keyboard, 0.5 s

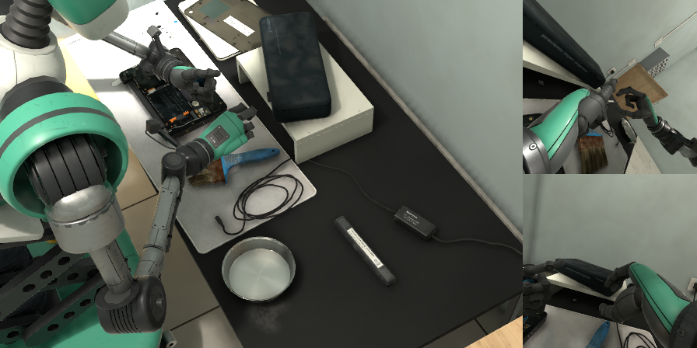R -126 1266 1110, 27 67 69, 73 -61 30, 32, tips 15 23 125, 24 70 125, 6 70 125, -10 40 66, -21 39 59. L -213 1283 1180, 11 -3 -99, -99 2 -11, 0, tips 67 -95 80, 23 -42 60, 6 -41 60, -12 -35 48, -29 -43 57. Camera 1412, -5 79 61, 100 6 0

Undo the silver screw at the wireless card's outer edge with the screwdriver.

R> x1 L> d24 f1 w7 q21
